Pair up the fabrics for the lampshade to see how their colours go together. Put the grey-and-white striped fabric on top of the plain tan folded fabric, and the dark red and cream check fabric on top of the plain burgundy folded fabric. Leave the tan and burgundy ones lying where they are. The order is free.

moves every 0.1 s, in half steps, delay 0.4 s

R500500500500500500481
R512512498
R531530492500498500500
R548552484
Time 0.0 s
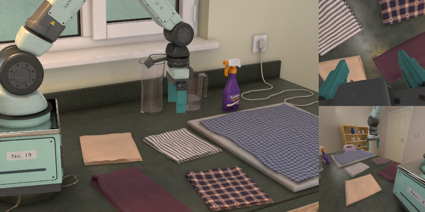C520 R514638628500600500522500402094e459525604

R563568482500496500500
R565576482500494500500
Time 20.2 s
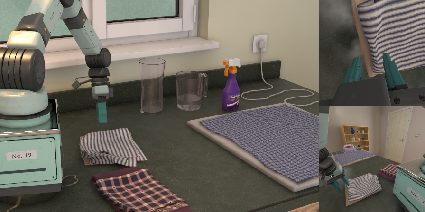C520 R449671691506597476522475406043e417552661

R499466508516500504500
hold
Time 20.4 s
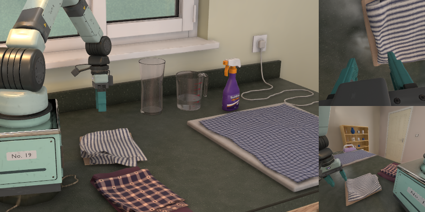C520 R448663694504599485523484404065e418547658

R500500500
hold
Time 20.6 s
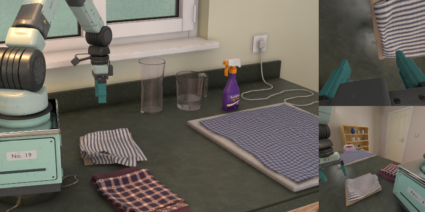C520 R447655697501600495523495403093e419539651

hold
hold
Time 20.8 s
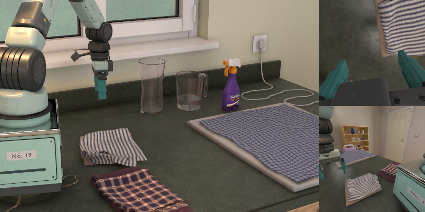C520 R447652697500600500523500403094e421534647

hold
hold
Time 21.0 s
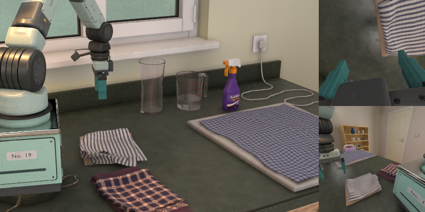C520 R447652697500600500523500403094e421534648

hold
hold
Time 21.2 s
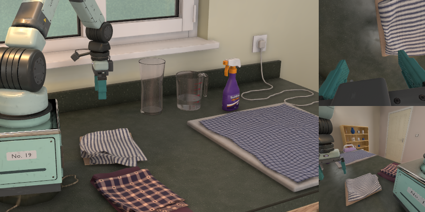C520 R447652697500600500523500403094e421534648

hold
hold
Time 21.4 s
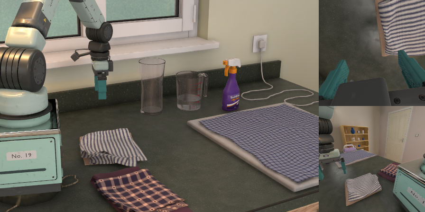C520 R447652697500600500523500403094e421534648

hold
hold
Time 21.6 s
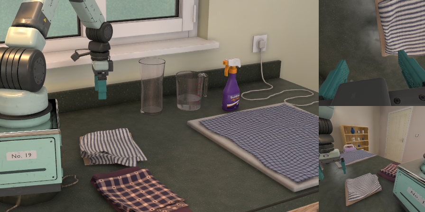C520 R447652697500600500523500403094e421535648

done
